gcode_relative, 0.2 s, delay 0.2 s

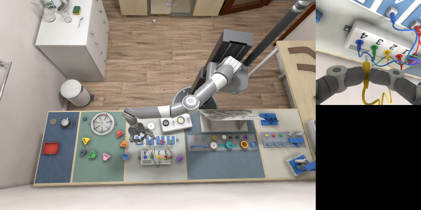R 613 -510 982, 44 33 -83, -60 80 0, 5, tips 0 -17 159, 30 95 176, 0 11 160, -30 94 176. Base. Camera 765 -396 2279, -33 -3 -94, -18 98 3

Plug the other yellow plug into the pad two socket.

G91 G1 X-1.2 Y-8.2 Z-33.6 A2.4 B-2.3 C-7.6 S0.0
